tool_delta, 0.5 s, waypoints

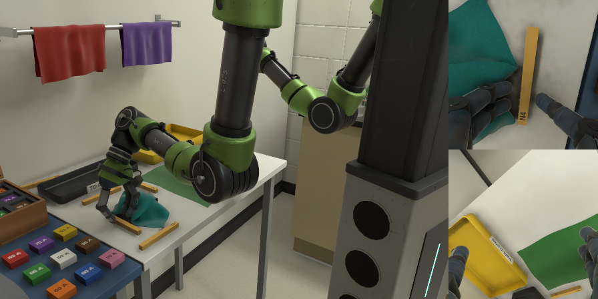R 25 347 1296, -14 98 10, 42 15 -90, 126, tips 0 -75 146, 12 74 147, -12 74 147. L -260 520 845, 0 100 0, -60 0 -80, 27, tips 0 23 145, 12 -22 147, -12 -21 147. Base. Camera 549, 1 37 93, 100 -2 0

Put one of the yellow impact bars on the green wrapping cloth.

R500500500t500500500i500500500m500500500 L500500512500500500496t500496500i500504500m500504500
